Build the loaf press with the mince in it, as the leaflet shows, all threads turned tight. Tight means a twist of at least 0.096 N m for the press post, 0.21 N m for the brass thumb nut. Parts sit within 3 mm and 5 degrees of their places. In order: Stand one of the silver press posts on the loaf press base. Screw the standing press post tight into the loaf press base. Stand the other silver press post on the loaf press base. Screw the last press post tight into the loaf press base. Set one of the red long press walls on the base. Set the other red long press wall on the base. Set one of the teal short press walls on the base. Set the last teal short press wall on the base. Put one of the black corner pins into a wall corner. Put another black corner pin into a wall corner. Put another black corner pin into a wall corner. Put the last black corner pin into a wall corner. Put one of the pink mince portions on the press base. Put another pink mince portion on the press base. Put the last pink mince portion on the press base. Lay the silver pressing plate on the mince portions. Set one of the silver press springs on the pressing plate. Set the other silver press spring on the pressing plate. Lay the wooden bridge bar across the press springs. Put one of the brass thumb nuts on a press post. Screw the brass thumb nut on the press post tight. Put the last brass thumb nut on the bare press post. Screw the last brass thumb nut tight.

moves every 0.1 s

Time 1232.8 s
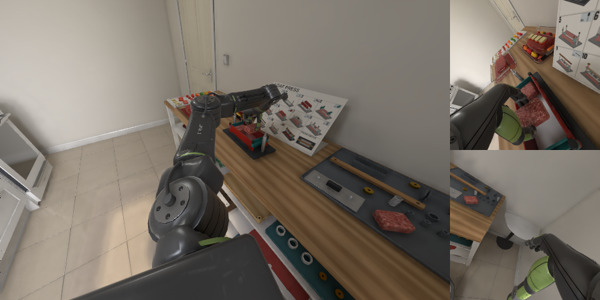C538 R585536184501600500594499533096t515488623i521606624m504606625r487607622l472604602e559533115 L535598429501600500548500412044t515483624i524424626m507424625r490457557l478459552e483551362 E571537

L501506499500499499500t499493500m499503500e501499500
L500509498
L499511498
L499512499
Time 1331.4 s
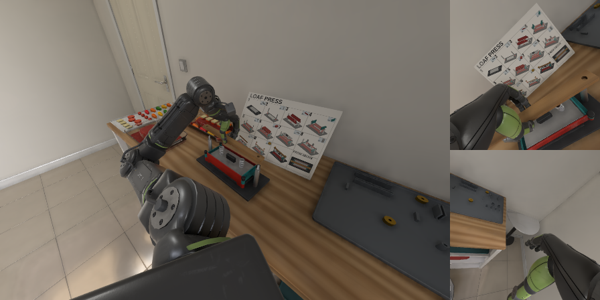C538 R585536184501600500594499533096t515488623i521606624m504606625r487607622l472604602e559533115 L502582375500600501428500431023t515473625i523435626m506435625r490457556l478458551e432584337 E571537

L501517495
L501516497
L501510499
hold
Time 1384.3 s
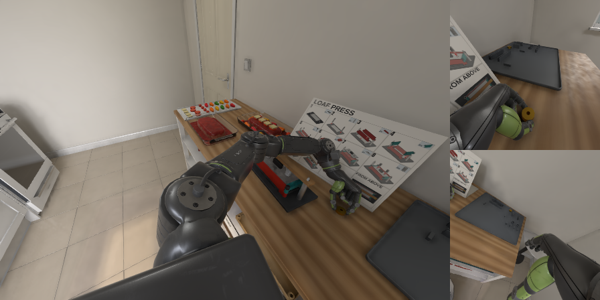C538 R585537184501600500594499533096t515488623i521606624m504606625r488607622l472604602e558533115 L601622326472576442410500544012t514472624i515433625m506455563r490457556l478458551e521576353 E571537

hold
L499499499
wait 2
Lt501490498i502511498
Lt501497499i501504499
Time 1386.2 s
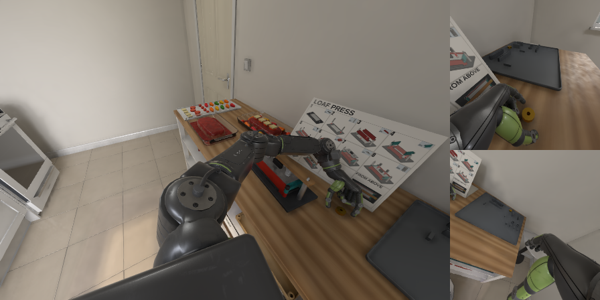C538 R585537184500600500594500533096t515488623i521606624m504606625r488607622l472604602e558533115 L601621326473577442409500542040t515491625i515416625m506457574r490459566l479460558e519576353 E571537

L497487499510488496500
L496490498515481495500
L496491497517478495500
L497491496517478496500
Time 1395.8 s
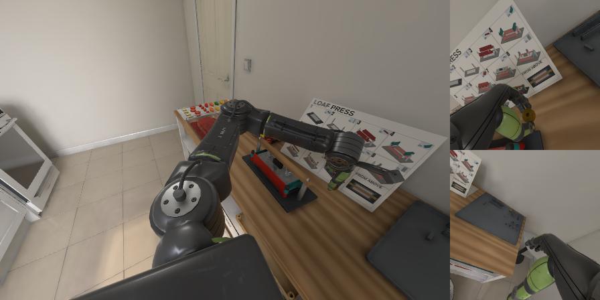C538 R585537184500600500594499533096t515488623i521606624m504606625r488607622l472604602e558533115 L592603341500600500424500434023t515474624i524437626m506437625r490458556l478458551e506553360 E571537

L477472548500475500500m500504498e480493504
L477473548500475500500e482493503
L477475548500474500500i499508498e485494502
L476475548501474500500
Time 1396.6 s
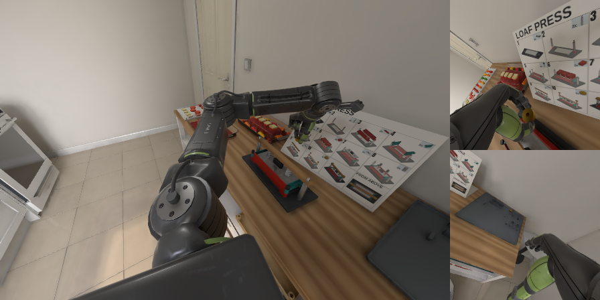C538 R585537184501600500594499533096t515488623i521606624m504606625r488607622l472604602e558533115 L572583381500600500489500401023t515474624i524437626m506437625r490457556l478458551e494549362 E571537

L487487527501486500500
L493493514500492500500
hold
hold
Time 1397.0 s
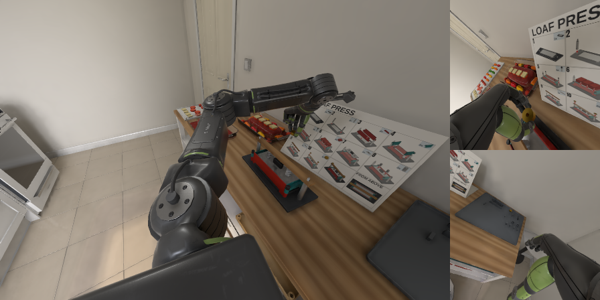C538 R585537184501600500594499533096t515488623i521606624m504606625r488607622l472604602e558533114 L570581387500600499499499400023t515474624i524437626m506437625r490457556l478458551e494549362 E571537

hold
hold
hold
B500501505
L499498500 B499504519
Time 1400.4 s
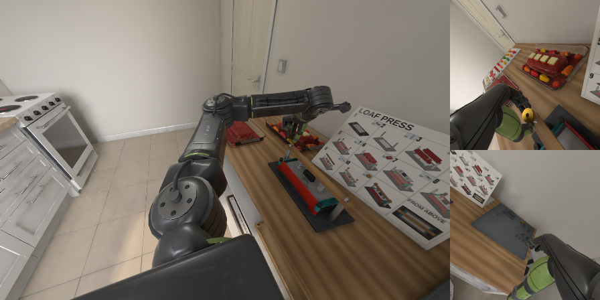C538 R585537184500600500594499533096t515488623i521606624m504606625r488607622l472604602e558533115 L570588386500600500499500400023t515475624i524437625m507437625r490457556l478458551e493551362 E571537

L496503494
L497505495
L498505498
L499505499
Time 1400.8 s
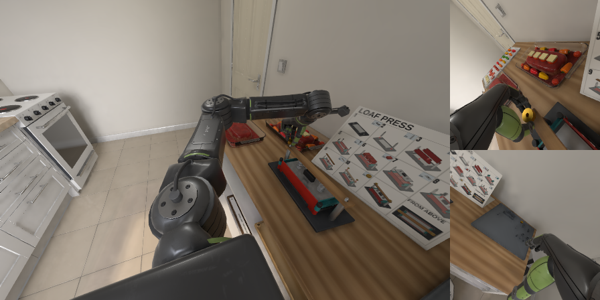C538 R585537184500600500594499533096t515488623i521606624m504606625r488607622l472604602e558533115 L569591385500600500499500400023t515475624i524437625m507437625r490457556l478458551e492552362 E571537

L500504499
L500504499
L499504499
L499502499
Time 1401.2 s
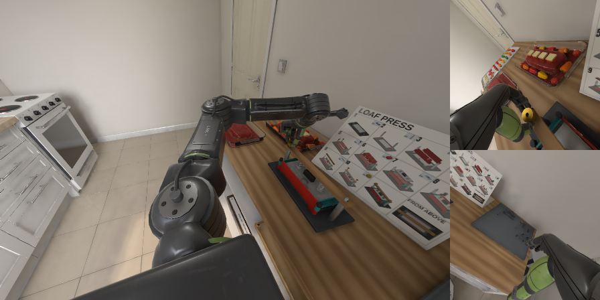C538 R585537184500600500594499533096t515488623i521606624m504606625r488607622l472604602e558533115 L569593385500600501499501400023t515474624i524436625m507436625r490457556l478458551e492553362 E571537

Lt502491499i499508498m500503499
Lt502490498
Lt502489498i498509498m500504499
L499501499499502500500t502487497i498510497m499505498
L499501499499512500500t502484496i498512496m499506498
L499501499500525500500i498512496
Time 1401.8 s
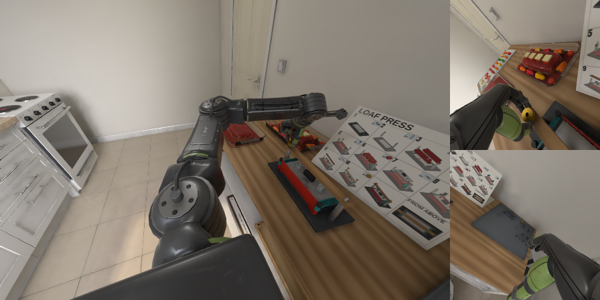C538 R585537184500600500594499533096t515488623i521606624m504606625r488607622l472604602e558533115 L569593385501600500487500401022t516474624i524437625m506437625r490457556l478458551e490553363 E571537

L499501499500537500500t502484496
L499501499499545501500
L499501498499549501500
L498502498500550500500
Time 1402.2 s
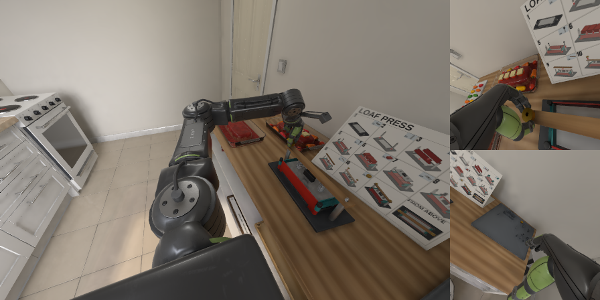C538 R585537184501600500594499533096t515488623i521606624m504606625r488607622l472604602e558533114 L570592385500600500429500430022t516473624i524436625m506437625r490457556l478458551e478556362 E571537

L498502498500549500500
L498502498500547500500
L498502498499545501500
L497502498499545501500e512497501
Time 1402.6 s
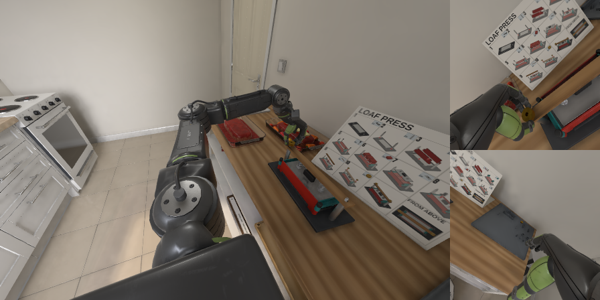C538 R585537184501600500594499533096t515488623i521606624m504606625r488607622l472604602e558533114 L570592384500600500400500491022t515473624i524436625m506436625r490457556l478458551e474557362 E571537

L497503498499547501500
L497503498500549501500
L497503498500545501500
L496503498499537501500e535496499
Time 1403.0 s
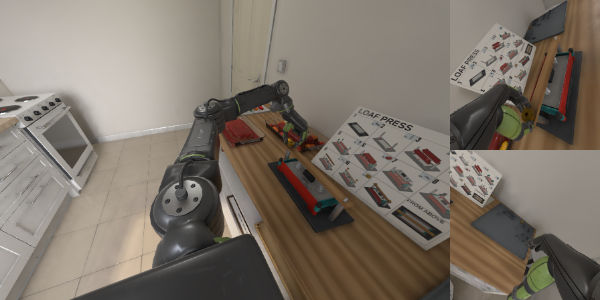C538 R585537184500600500594499533096t515488623i521606624m504606625r488607622l472604602e558533114 L570593384501600500416501554021t514473624i524436625m506436625r490457556l478458551e486556363 E571537

L496503498499525501500
hold
L496502499500503501500
hold
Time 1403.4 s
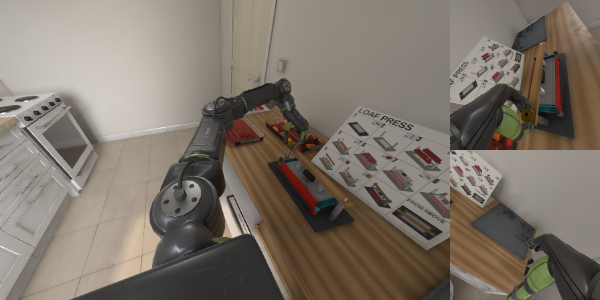C538 R585537184500600500594499533096t515488623i521606624m504606625r488607622l472604602e558533114 L570592384501600499425501566021t514473624i524437625m505436625r490457556l478458551e492555362 E571537

Lt504486496
L498502499t502493499i499506499m500503499
L500501500501498501500t500501500i500499500m500499500
L501501500501497501500t500502500i500497500m500497500
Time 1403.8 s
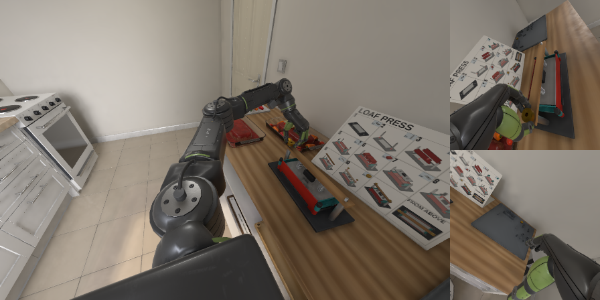C538 R585537184501600500594499533096t515488623i521606624m504606625r488607622l472604602e558533115 L570592384500600500424500565024t513475624i524435626m505435625r490457556l478458551e493555362 E571537

L500501500500496501500t500504500i500495500m500495500
L500500500500488500500t501506500i500492500m500492500r500501502l500501502
L499499500501476500500t501504500m500494500r500501504
L498498500501465499500t501501500i500497500m501497500l501502505
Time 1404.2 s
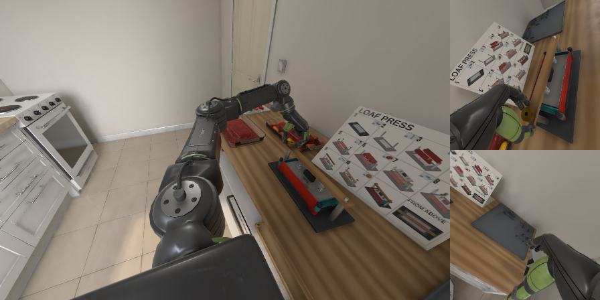C538 R585537184500600500594500533096t515488623i521606624m504606625r488607622l472604602e558533114 L570593384499600500410499543037t514480624i524428626m506428625r490458559l478459553e487555362 E571537

L498497500501458499500r500501506l500501504
L499497499500455499500l500500503
L500497498500455499500r500501504l500500503
L500498499500455499500r500500502
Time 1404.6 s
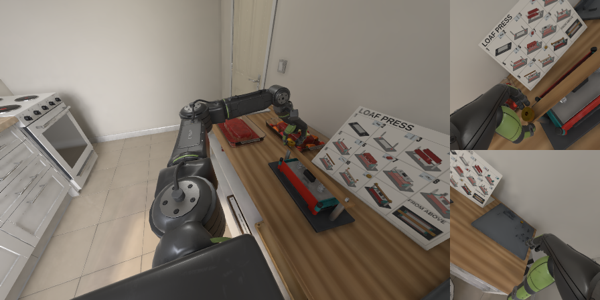C538 R585537184501600500594499533096t515488623i521606624m504606625r488607622l472604602e559533115 L570593385499600500402499479036t515479624i524428626m506428625r490459564l478460558e475556362 E571537

L500498499500455499500r500500502
L500498499500454499500
L500498499501452499500e515493501
L500499499501448500500l500501501
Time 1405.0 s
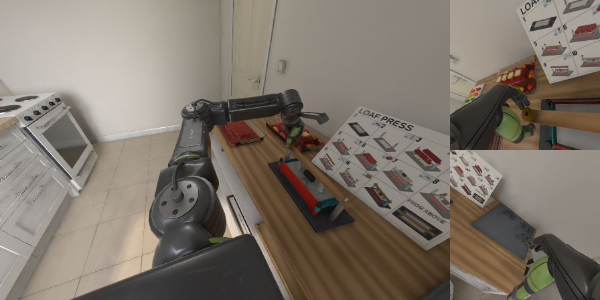C538 R585537184501600500594499533096t515488623i521606624m504606625r488607622l472604602e559533114 L570593385500600500431500427036t515479624i524428626m506428625r490459566l478460559e477556362 E571537

L500499499500445500500
L499500499500443500500l501501501e544490499
L499499499501443500500
L500498499501443500500
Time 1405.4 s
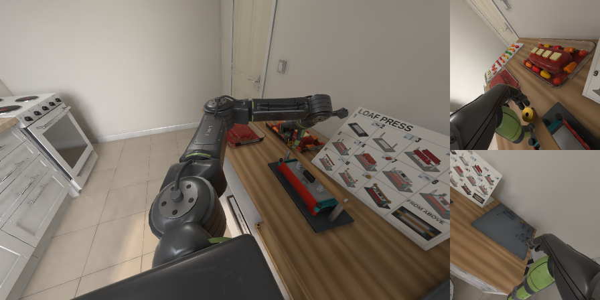C538 R585537184501600500594499533096t515488623i521606624m504606625r488607622l472604602e558533114 L569593385501600500517500401036t515479624i524428626m506428625r490459566l479461560e494552362 E571537

L499500498500443501500e551490488
L499501497499444501500e549478483
L499498498500447500500t500495500i500506500m500505500e545472480
L499496499501456500500e537473479
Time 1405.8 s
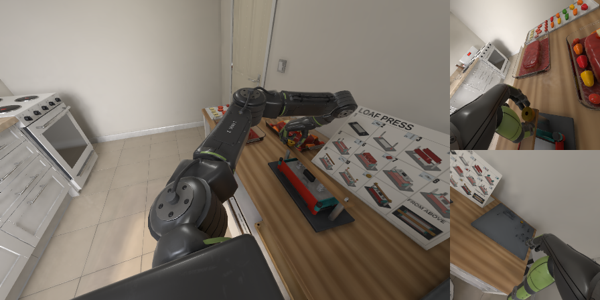C538 R585537184500600500594499533096t515488623i521606624m504606625r488607622l472604602e558533115 L569593384500600500583500444031t515476624i524431626m506430625r490459566l479461560e514544356 E571537

L499497499501469500500i500506500m500505500e526483483
L499498500500485500500t500496500i500506500m500505500
L498499500500497500500t500496500i499501500m500505500
Lt501501500m500505500
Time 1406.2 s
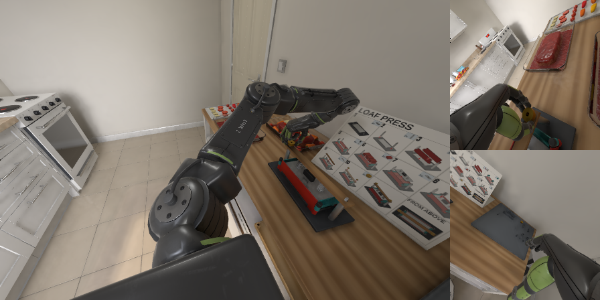C538 R585537184500600500594499533096t515488623i521606624m504606625r488607622l472604602e558533115 L569592384500600500592500461025t514474625i524434626m506435626r490459566l479461560e521540352 E571537

Lt501497499i499504499m500501499
Lt501490497i499508498m500503498r500500498l500499498
Lt501485497i499509498m500504498r500500497l501500497
Ll501500497
L499499500500501500500r500500497l501500497
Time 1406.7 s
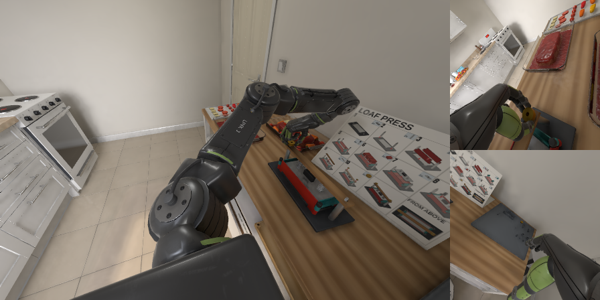C538 R585537184500600500594499533096t515488623i521606624m504606625r488607622l472604602e558533115 L569593384500600500592500461023t514473624i524435626m507436625r490459564l479461558e521540352 E571537

L499498500500511500500m499505498r500500497
L499497500500523500500t502487496i499509497l500500498
L499497501499535500500r500500497l500500498e472492510
L499498501499545500500t502486496i499510497m500505498l500500498
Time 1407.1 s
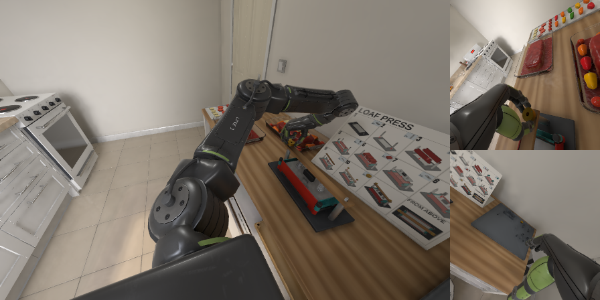C538 R585537184500600500594500533096t515488623i521606624m504606625r488607622l472604602e558533115 L569592384500600500575500434022t514473624i524435626m506437625r490460560l479461554e513538354 E571537

L500498501500549500500t502483495i499510497m500505498r500499497l500499498
L500498501500550500500m500506498l500499498e456503512
L501498501499551500500i498510497r500499498e454513512
L501498501499551500500l500499499
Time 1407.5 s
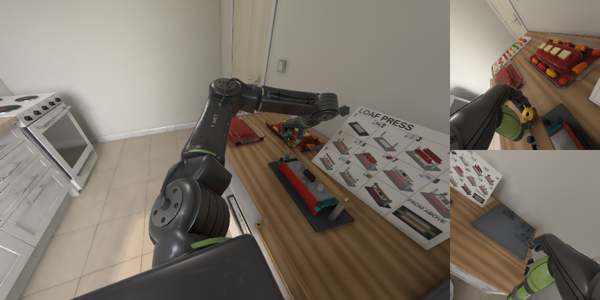C538 R585537184500600500594499533096t515488623i521606624m504606625r488607622l472604602e558533115 L569592385500600499511500401022t514473624i524435626m506437625r490459557l479460552e495540360 E571537

L501498501500551500500
L501498501500551500500m500505498r499499499l500499499
L501498500500549500500
L502499500500548500500
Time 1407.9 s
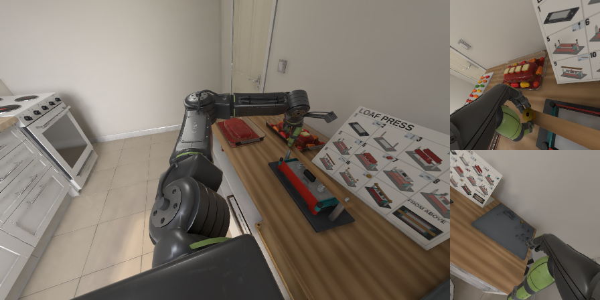C538 R585537184501600500594499533096t515488623i521606624m504606625r488607622l472604602e559533115 L570592385499600500440500420022t514473624i524435626m506437625r490458556l478459551e478549362 E571537

L502499500499547500500
L502499500499545500500
L502499499500544500500
L502499499500543500500e510496501
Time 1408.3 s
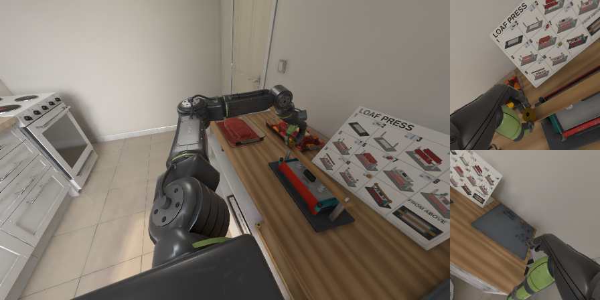C538 R585537184501600500594499533096t515488623i521606624m504606625r488607622l472604602e559533115 L570592385500600500403500475022t515473624i524436625m506438624r490458556l478458551e474552362 E571537

L502500499500544501500
L501500499500546501500
L501500498500547501500
L501500498500542501500
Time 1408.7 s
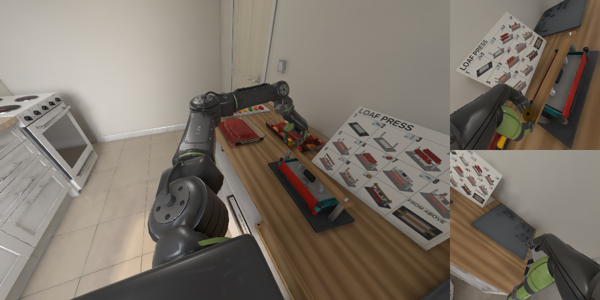C538 R585537184501600500594499533096t515488623i521606624m504606625r488607622l472604602e559533115 L571592385500600500409500541021t515473624i524435625m506438624r490458556l478458551e485550362 E571537

L500500497499533501500
L500500497499519501500t500482495i499511497m500503499r500499499
L500500498500507501500
hold
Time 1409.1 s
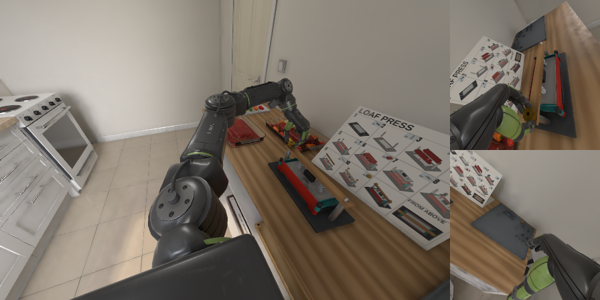C538 R585537184501600500594499533096t515488623i521606624m504606625r488607622l472604602e558533114 L571592385501600500425501567021t515473624i524436625m506439624r490457556l478458551e494550362 E571537

hold
L498500498500499501500t500487497i498508498m500502499
L497500498500498501500t500495499i499503499m500501500
L497500499500497501500t501501500i500499500m500499500
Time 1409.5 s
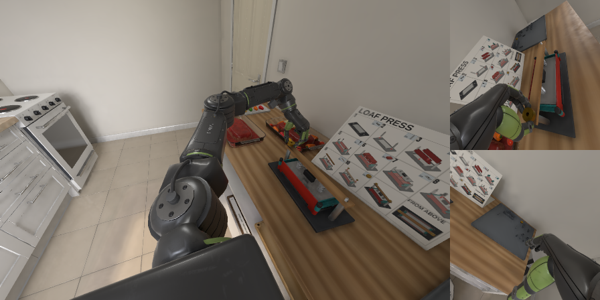C538 R585537184500600500594499533096t515488623i521606624m504606625r488607622l472604602e558533114 L571592384500600500425500566022t514474624i524435626m506438624r490457556l478458551e493550362 E571537

L498500499500494500500t501503500i500497500m500497500
L498499499501483500500t501505500i500495500m500495500
L498499499501471500500t501506500i500492500m500491500r500502504l500501504
L498498499500463499500t501503500i500495500r500501504l500501503
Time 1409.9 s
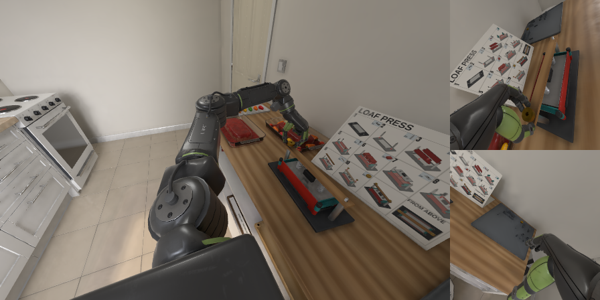C538 R585537184500600500594500533096t515488623i521606624m504606625r488607622l472604602e558533114 L570593385499600500411499545032t515479624i524430626m506432625r490458556l478459551e486551362 E571537

L499498499500458499500r500502507l501502506
L499498499500456499500t500499500i499500500m501499501l500500503
L500498498500456499500r500500504l500500503
L500498498500457499500r500500502l500500502e490499498
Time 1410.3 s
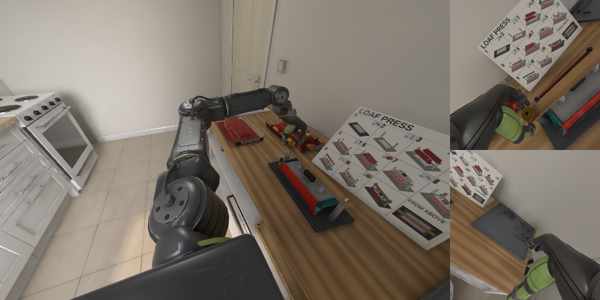C538 R585537184501600500594499533096t515488623i521606624m504606625r488607622l472604602e559533114 L570593385500600500401500483037t515479624i524427626m506428625r490459563l478460557e474554362 E571537

L500498499500456500500r500500502
L500497499501455500500
L500498499501453500500r500500502l501500501
L500499499500449499500
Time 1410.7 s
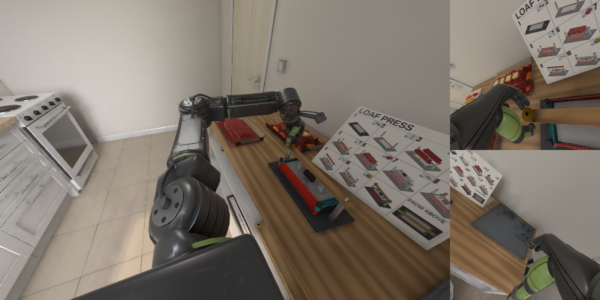C538 R585537184501600500594499533096t515488623i521606624m504606625r488607622l472604602e559533115 L570592384500600500433500426036t515479624i524427626m507428626r490460565l478460558e476551362 E571537

L500499499500446499500e537480499
L501499499500444500500l500501501
L500498500501443501500
L500500499500443501500e552486490
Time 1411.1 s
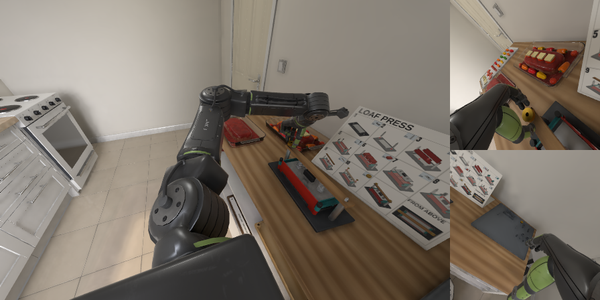C538 R585537184501600500594499533096t515488623i521606624m504606625r488607622l472604602e559533115 L570592384501600500497500400036t515479624i524427626m507428626r490460566l479461559e494543361 E571537

L500499498500443500500
L499499498500443500500
L499500498500447500500t500495500i500506500m500506500e545500484
L499500499500457500500e537494483
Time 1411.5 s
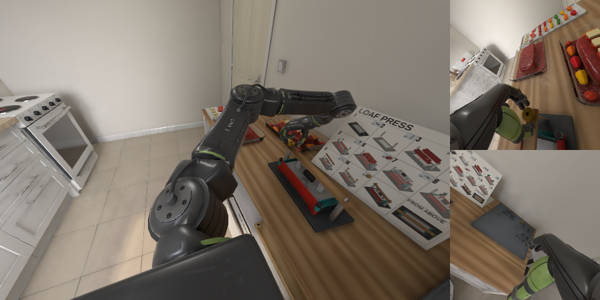C538 R585537184501600500594499533096t515488623i521606624m504606625r488607622l472604602e558533115 L570593384501600500578499438034t515478624i524429626m507429626r490460566l478461560e514542355 E571537

L499498499501471500500i500506500m500506500e526492486
L499497499501487500500t500496500i500506500m500506500
L499499499500504500500i500501499m500501499
L499499500499519500500t500499500i500501499
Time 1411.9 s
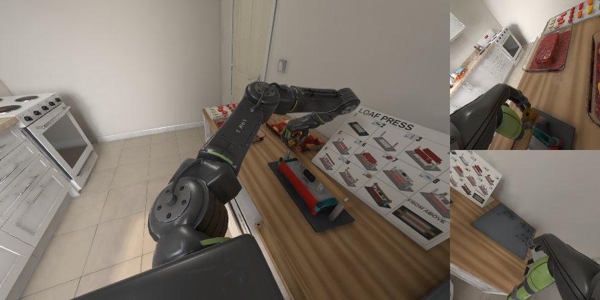C538 R584537184500600500594499533096t515488623i521606624m504606625r488607622l472604602e558533115 L570592384500600500590500457024t515474624i524434626m507435626r490460566l478461560e520539352 E571537

L499499500499531500500t500495499i499506499m499504499r500500499l501500499
L499499500500542500500t501488497i499509498m499508498r500500497l501500497e467493512
L499499500500549500500
L499499499499551500500m500506498r500500497l501500497
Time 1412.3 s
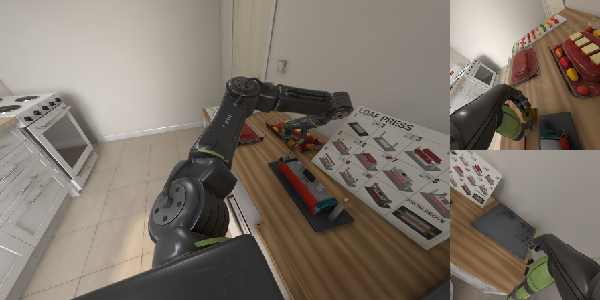C538 R585537184500600500594499533096t515488623i521606624m504606625r488607622l472604602e558533115 L569592384500600500552500415022t516473624i524435626m506436625r490460564l479461557e506537357 E571537

L500500499499551500500t500489497r500500497l501499497
L500500499500550500500t500488497r500500497
L500499499500551500500t500486496i499508498m500507497r500500497l500500498
L500499499500550501500t500484496i499509498m500508497r500500497l500500498
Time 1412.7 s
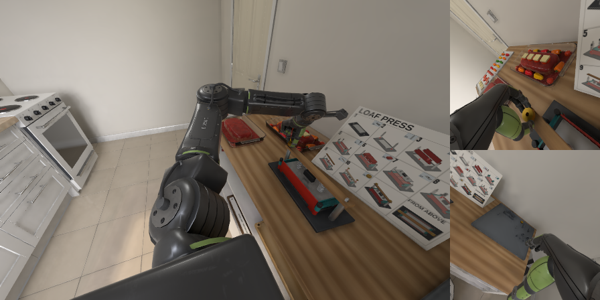C538 R585537184500600500594499533096t515488623i521606624m504606625r488607622l472604602e559533114 L570592384500600500488500401022t515473624i524435625m506436625r490460561l479460555e487544361 E571537

L500500499500550501500l500500498
L500500499499549500500t501484495r500499497l500499498
L500500499499548500500
L500501499500545500500
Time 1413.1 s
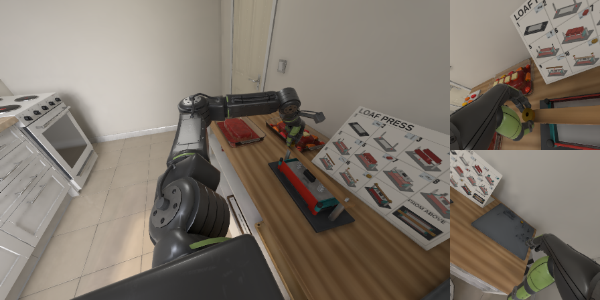C538 R585537184501600500594499533096t515488623i521606624m504606625r488607622l472604602e559533114 L570592384500600499419499441022t514472624i524435626m506436625r490459557l479460552e475551362 E571537

L500501500500544500500
L500501500500543501500r499499499l500499499
L500501500500544501500
L500501500500545501500
